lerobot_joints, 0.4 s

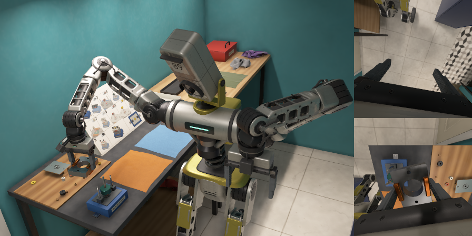R joints 8 122 -18 119 -65 69 4, 313 -420 180, 0 -1 -100, 22 -98 1, 78. L joints -16 134 36 107 134 -89 37, 364 269 335, 0 0 -100, 0 100 0, 110. Torso joints 428. Base. Camera 1102 480 970, -76 -44 -47, -47 88 -7
{"right_j1.pos": 8.1, "right_j2.pos": 122.0, "right_j3.pos": -17.9, "right_j4.pos": 118.7, "right_j5.pos": -65.1, "right_j6.pos": 69.0, "right_j7.pos": 4.1, "right_grip.pos": 71, "left_j1.pos": -15.7, "left_j2.pos": 133.7, "left_j3.pos": 35.8, "left_j4.pos": 106.6, "left_j5.pos": 133.7, "left_j6.pos": -89.4, "left_j7.pos": 36.5, "left_grip.pos": 100, "t1.pos": 427.6, "forward.pos": 0.0, "left.pos": 0.0, "turn_left.pos": 0.0}

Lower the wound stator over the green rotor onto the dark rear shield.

{"right_j1.pos": 2.4, "right_j2.pos": 125.9, "right_j3.pos": -9.0, "right_j4.pos": 127.8, "right_j5.pos": -62.9, "right_j6.pos": 64.8, "right_j7.pos": 25.2, "right_grip.pos": 61, "left_j1.pos": -15.7, "left_j2.pos": 133.6, "left_j3.pos": 35.8, "left_j4.pos": 106.7, "left_j5.pos": 133.6, "left_j6.pos": -89.4, "left_j7.pos": 36.5, "left_grip.pos": 100, "t1.pos": 427.8, "forward.pos": -0.1, "left.pos": 0.0, "turn_left.pos": 0.0}
